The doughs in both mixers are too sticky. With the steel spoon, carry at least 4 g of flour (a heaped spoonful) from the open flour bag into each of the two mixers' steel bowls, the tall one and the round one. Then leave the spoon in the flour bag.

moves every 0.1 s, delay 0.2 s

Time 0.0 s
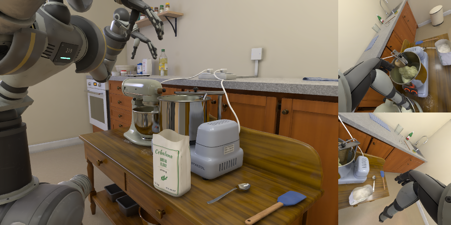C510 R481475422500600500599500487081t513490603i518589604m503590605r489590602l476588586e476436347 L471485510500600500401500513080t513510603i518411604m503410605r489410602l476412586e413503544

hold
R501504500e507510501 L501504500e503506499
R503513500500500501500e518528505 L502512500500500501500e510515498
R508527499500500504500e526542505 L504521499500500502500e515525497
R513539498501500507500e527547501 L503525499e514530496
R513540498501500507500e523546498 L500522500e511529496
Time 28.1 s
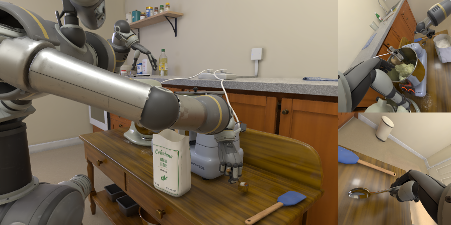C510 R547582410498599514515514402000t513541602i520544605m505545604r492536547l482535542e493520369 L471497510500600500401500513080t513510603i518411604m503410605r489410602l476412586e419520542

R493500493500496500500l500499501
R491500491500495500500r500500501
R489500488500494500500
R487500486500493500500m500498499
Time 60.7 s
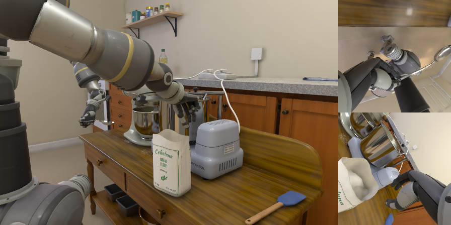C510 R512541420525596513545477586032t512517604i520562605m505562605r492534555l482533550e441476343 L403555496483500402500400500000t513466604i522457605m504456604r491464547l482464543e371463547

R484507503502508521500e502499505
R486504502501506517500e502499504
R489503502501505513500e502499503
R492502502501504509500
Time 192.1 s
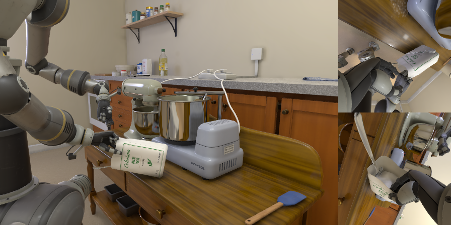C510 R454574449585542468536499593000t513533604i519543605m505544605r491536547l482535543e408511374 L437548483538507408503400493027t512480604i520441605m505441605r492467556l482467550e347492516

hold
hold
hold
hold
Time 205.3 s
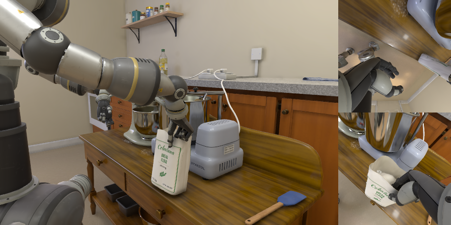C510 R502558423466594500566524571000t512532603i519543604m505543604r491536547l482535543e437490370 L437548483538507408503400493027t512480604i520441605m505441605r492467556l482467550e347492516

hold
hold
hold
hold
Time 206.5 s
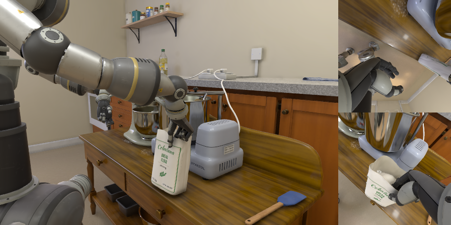C510 R502558423466594500566524571000t512532603i519543604m505543604r491536547l482535543e437490370 L437548483538507408503400493027t512480604i520441605m505441605r492467556l482467550e347492516

hold
hold
hold
hold
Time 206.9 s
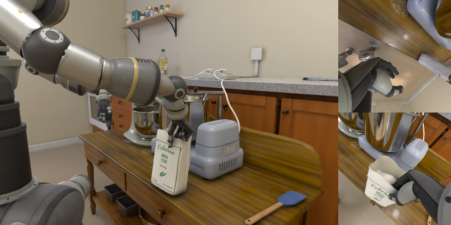C510 R502558423466594500566524571000t512532603i519543604m505543604r491536547l482535543e437490370 L437548483538507408503400493027t512480604i520441605m505441605r492467556l482467550e347492516

hold
hold
hold
hold
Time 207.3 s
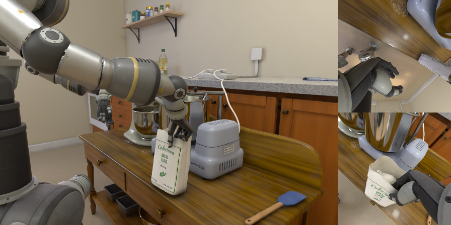C510 R502558423466594500566524571000t512532603i519543604m505543604r491536547l482535543e437490370 L437548483538507408503400493027t512480604i520441605m505441605r492467556l482467550e347492516

hold
hold
hold
hold
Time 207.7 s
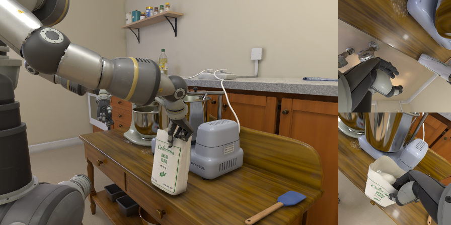C510 R502558423466594500566524571000t512532603i519543604m505543604r491536547l482535543e437490370 L437548483538507408503400493027t512480604i520441605m505441605r492467556l482467550e347492516

Rt499518492
hold
hold
hold
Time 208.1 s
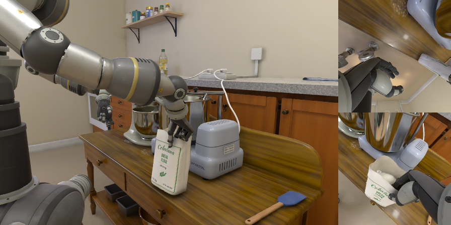C510 R502558423466594500566524571000t512532603i519543604m505543604r491536547l482535543e437490370 L437548483538507408503400493027t512480604i520441605m505441605r492467556l482467550e347492516

hold
hold
hold
hold
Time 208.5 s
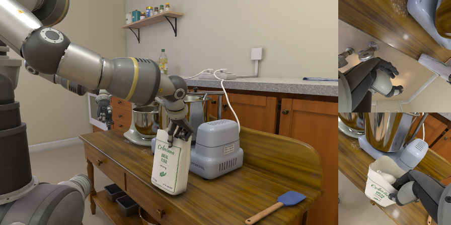C510 R502558423466594500566524571000t512532603i519543604m505543604r491536547l482535543e437490370 L437548483538507408503400493027t512480604i520441605m505441605r492467556l482467550e347492516

hold
hold
hold
hold
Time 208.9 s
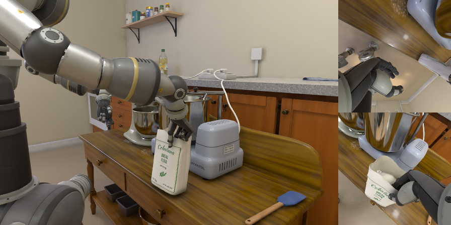C510 R502558423466594500566524571000t512532603i519543604m505543604r491536547l482535543e437490370 L437548483538507408503400493027t512480604i520441605m505441605r492467556l482467550e347492516

hold
hold
hold
hold
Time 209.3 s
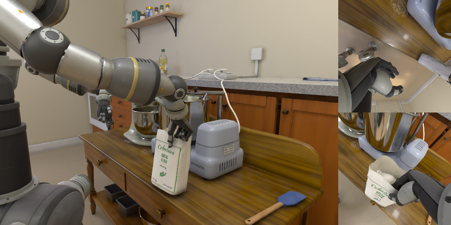C510 R502558423466594500566524571000t512532603i519543604m505543604r491536547l482535543e437490370 L437548483538507408503400493027t512480604i520441605m505441605r492467556l482467550e347492516

hold
hold
hold
hold
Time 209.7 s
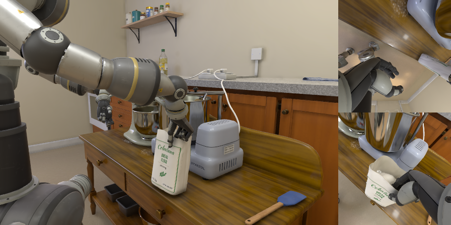C510 R502558423466594500566524571000t512532603i519543604m505543604r491536547l482535543e437490370 L437548483538507408503400493027t512480604i520441605m505441605r492467556l482467550e347492516

hold
hold
hold
Rt500519492
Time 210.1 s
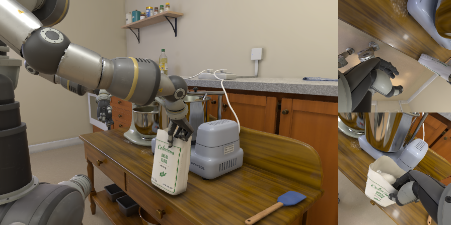C510 R502558423466594500566524571000t512532603i519543604m505543604r491536547l482535543e437490370 L437548483538507408503400493027t512480604i520441605m505441605r492467556l482467550e347492516

hold
hold
hold
hold
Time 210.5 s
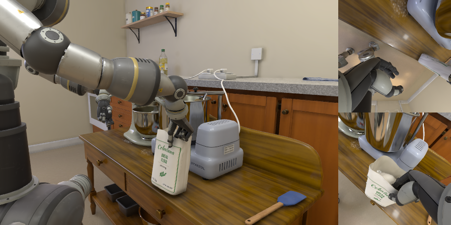C510 R502558423466594500566524571000t512532603i519543604m505543604r491536547l482535543e437490370 L437548483538507408503400493027t512480604i520441605m505441605r492467556l482467550e347492516

hold
hold
hold
hold
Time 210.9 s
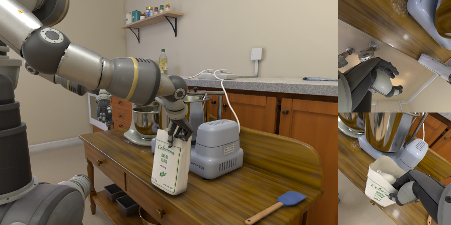C510 R502558423466594499566524571000t512532603i519543604m505543604r491536547l482535543e437490370 L437548483538507408503400493027t512480604i520441605m505441605r492467556l482467550e347492516

hold
hold
hold
hold
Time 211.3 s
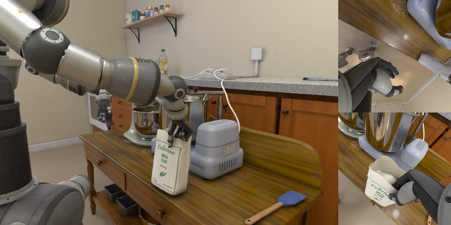C510 R502558423466594500566524571000t512532603i519543604m505543604r491536547l482535543e437490370 L437548483538507408503400493027t512480604i520441605m505441605r492467556l482467550e347492516

hold
hold
hold
hold
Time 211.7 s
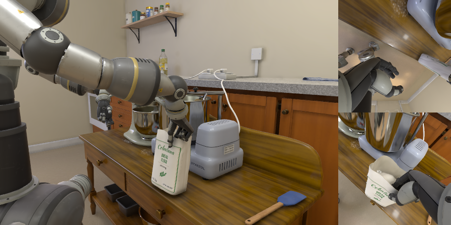C510 R502558423466594500566524571000t512532603i519543604m505543604r491536547l482535543e437490370 L437548483538507408503400493027t512480604i520441605m505441605r492467556l482467550e347492516

hold
hold
hold
hold
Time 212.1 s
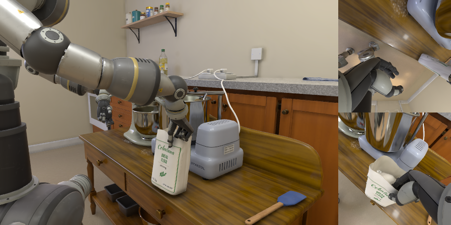C510 R502558423466594500566524571000t512532603i519543604m505543604r491536547l482535543e437490370 L437548483538507408503400493027t512480604i520441605m505441605r492467556l482467550e347492516

hold
hold
hold
hold
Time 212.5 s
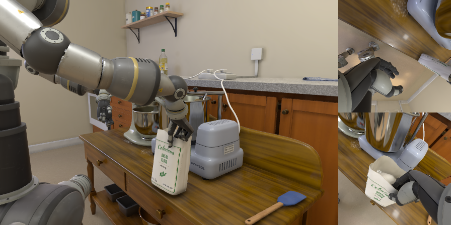C510 R502558423466594500566524571000t512532603i519543604m505543604r491536547l482535543e437490370 L437548483538507408503400493027t512480604i520441605m505441605r492467556l482467550e347492516

hold
hold
hold
hold
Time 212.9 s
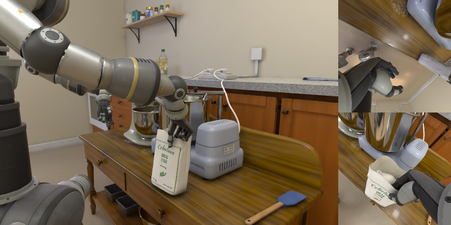C510 R502558423466594499566524571000t512532603i519543604m505543604r491536547l482535543e437490370 L437548483538507408503400493027t512480604i520441605m505441605r492467556l482467550e347492516

hold
hold
hold
hold
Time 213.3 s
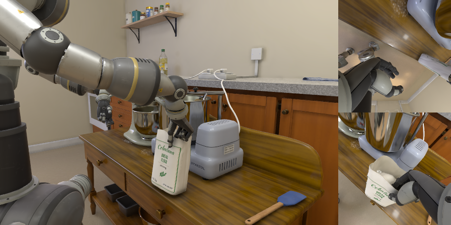C510 R502558423466594499566524571000t512532603i519543604m505543604r491536547l482535543e437490370 L437548483538507408503400493027t512480604i520441605m505441605r492467556l482467550e347492516

hold
hold
hold
hold
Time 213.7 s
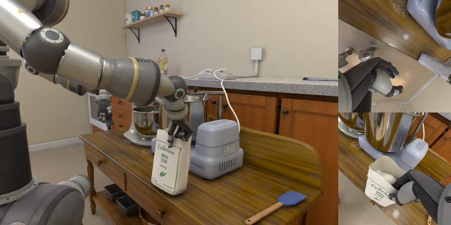C510 R502558423466594499566524571000t512532603i519543604m505543604r491536547l482535543e437490370 L437548483538507408503400493027t512480604i520441605m505441605r492467556l482467550e347492516

hold
hold
R498505498501499498500
R497505498502498495500
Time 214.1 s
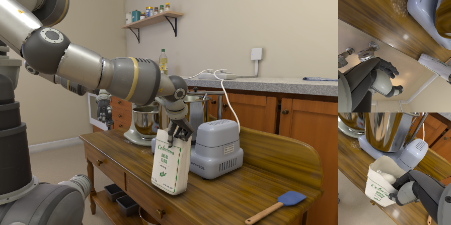C510 R502558423466594499566524571000t512532603i519543604m505543604r491536547l482535543e437490370 L437548483538507408503400493027t512480604i520441605m505441605r492467556l482467550e347492516

R496507497502497494500
R496509498502496493500
R497510497502497494500
R497510498501498496500
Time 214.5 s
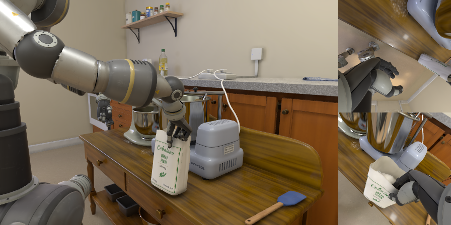C510 R501559423473596502565517574000t512533603i519543604m505543604r491536547l482535543e434493366 L437548483538507408503400493027t512480604i520441605m505441605r492467556l482467550e347492516

R499509498
hold
hold
hold
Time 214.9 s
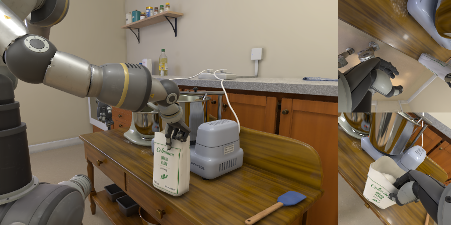C510 R501560423478598503564512576000t512533603i519543604m505543604r491536547l482535543e433494365 L437548483538507408503400493027t512480604i520441605m505441605r492467556l482467550e347492516

hold
hold
hold
hold
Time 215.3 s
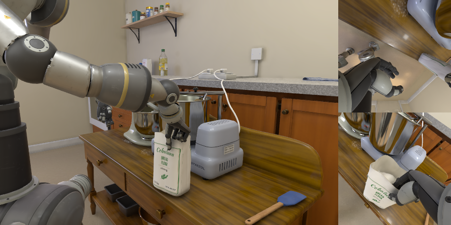C510 R501560423478598503564512576000t512532603i519543604m505543604r491536547l482535543e433494365 L437548483538507408503400493027t512480604i520441605m505441605r492467556l482467550e347492516

hold
hold
hold
R498506501
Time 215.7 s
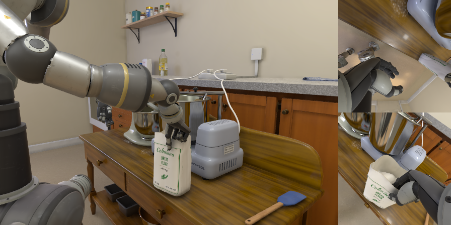C510 R501560422478598503564512576000t512532603i519543604m505543604r491536547l482535543e433494364 L437548483538507408503400493027t512480604i520441605m505441605r492467556l482467550e347492516

hold
hold
hold
Rt502519492
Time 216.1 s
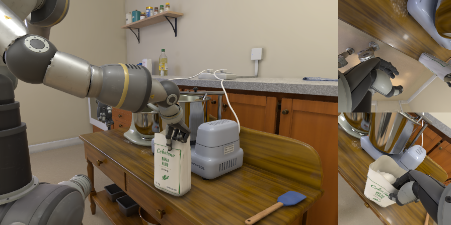C510 R501560422478598503564512576000t512533603i519543604m505543604r491536547l482535543e433494365 L437548483538507408503400493027t512480604i520441605m505441605r492467556l482467550e347492516

hold
hold
hold
hold
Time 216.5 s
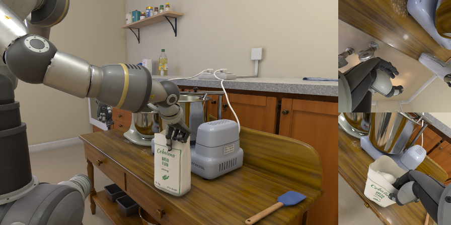C510 R501560422478598503564512576000t512533603i519543604m505544604r491536547l482535543e433494365 L437548483538507408503400493027t512480604i520441605m505441605r492467556l482467550e347492516

hold
hold
hold
hold
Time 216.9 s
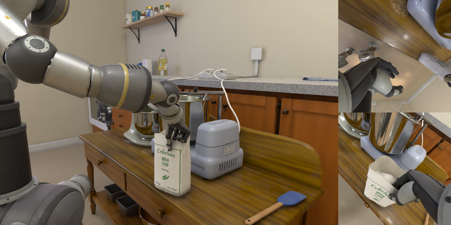C510 R501560422478598503564512576000t512533603i519543604m505544604r491536547l482535543e433494365 L437548483538507408503400493027t512480604i520441605m505441605r492467556l482467550e347492516

hold
hold
hold
hold
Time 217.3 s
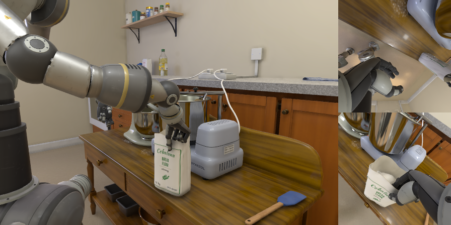C510 R501560422478598503564512576000t512533603i519543604m505544604r491536547l482535543e433494365 L437548483538507408503400493027t512480604i520441605m505441605r492467556l482467550e347492516

hold
hold
hold
hold
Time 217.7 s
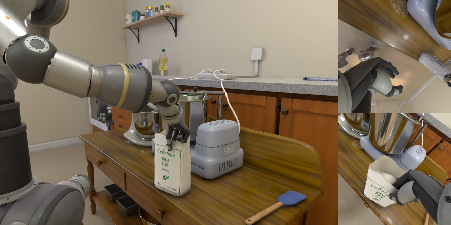C510 R501560422478598503564512576000t512533603i519543604m505544604r491536547l482535543e433494365 L437548483538507408503400493027t512480604i520441605m505441605r492467556l482467550e347492516

hold
hold
hold
hold
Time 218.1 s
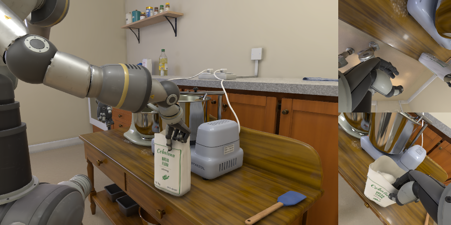C510 R501560422478598503564512576000t512533603i519543604m505544604r491536547l482535543e433494365 L437548483538507408503400493027t512480604i520441605m505441605r492467556l482467550e347492516

hold
hold
hold
hold
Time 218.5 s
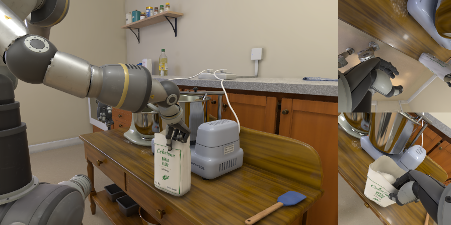C510 R501560422478598503564512576000t512533603i519543604m505544604r491536547l482535543e433494365 L437548483538507408503400493027t512480604i520441605m505441605r492467556l482467550e347492516

hold
hold
hold
hold
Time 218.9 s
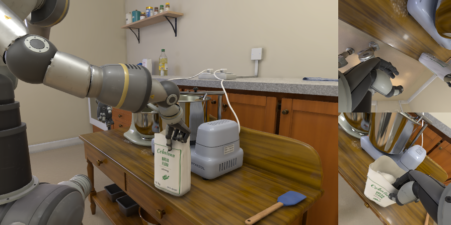C510 R501560422478598503564512576000t512533603i519543604m505544604r491536547l482535543e433494365 L437548483538507408503400493027t512480604i520441605m505441605r492467556l482467550e347492516

hold
hold
hold
hold
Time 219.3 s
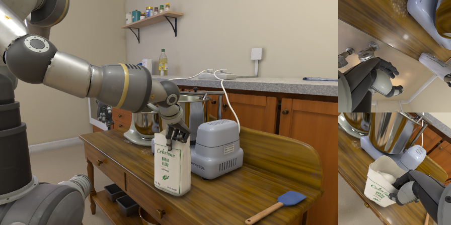C510 R501560422478598503564512576000t512533603i519543604m505544604r491536547l482535543e433494365 L437548483538507408503400493027t512480604i520441605m505441605r492467556l482467550e347492516

hold
Rt502518493i499495499m500496499
R498504501t501509497i499497499m500498499
R498503501t500499500i500500499m500500499
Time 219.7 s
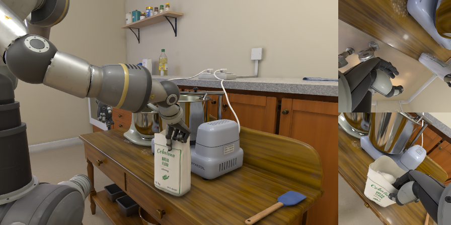C510 R501560422478598503564512576000t512533603i519543604m505544604r491536547l482535543e433494365 L437548483538507408503400493027t512480604i520441605m505441605r492467556l482467550e347492516

R498503501i500501500m500501500
Ri500501500m500501500
Rt500500499i500501500m500501500
R498501501t500499500i500502500m500502500
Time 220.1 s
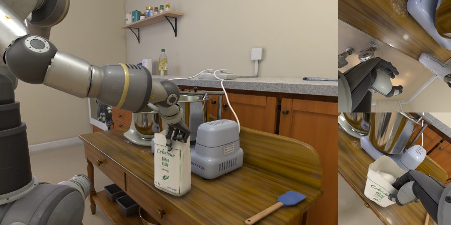C510 R501560422478598503564512576001t512530604i519544605m505544604r491536547l482535543e433494365 L437548483538507408503400493027t512480604i520441605m505441605r492467556l482467550e347492516

R498497501t500495500i500506500m500506500r500500501l500500501
R498492500t501490501i500511501m500511501r500499504
R499486500t501485500i500513501m500513501r501497505l500499504
R499482500t501489500i501511500m500511500r500499504l500499503
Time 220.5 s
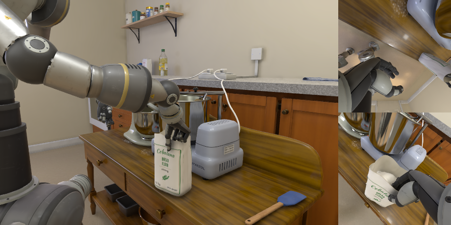C510 R500559422478597502564513576008t512527604i519548605m505548604r491536547l482535543e432494363 L437548483538507408503400493027t512480604i520441605m505441605r492467556l482467550e347492516

R500480500t500496500m500507500l501499505
R499478499r500500502
R496475496i500502500l501499502
R493472492r500500502l500500501e499495479
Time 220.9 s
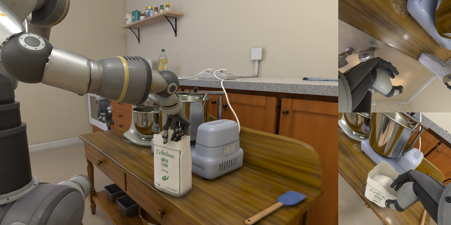C510 R500551422478597502564513576032t513516604i520560605m505561605r491534552l482533548e433493359 L437548483538507408503400493027t512480604i520441605m505441605r492467556l482467550e347492516

R491469489r500500502l500500501e498494476
R489468488l500500501e497494476
R488467487
R489467487r500500501
